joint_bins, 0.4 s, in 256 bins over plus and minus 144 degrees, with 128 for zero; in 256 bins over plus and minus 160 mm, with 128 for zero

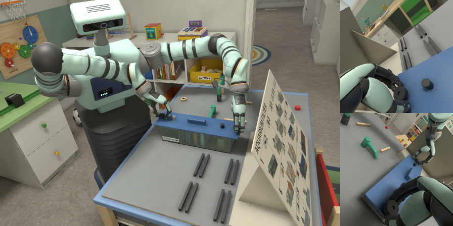R joints 141 35 -100 122 86 -63 112, 421 93 857, -1 -1 -100, 81 59 -1, 26, tips 12 19 104, 20 58 106, 6 58 106. L joints 98 76 -73 88 113 -61 19, 667 259 856, -1 0 -100, -84 54 1, 25, tips 13 -20 105, 21 -58 106, 5 -58 106. Torso joints 97. Base. Camera 1160 -258 1364, -75 40 -52, 52 84 -11

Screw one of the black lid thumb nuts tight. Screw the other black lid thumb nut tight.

115 134 136 121 146 142 60 105 129 128 128 128 129 128 128 130 128 139 125 116 135 110 112 189 104 128 129 128 127 127 128 128 127 128 127 128 128 128
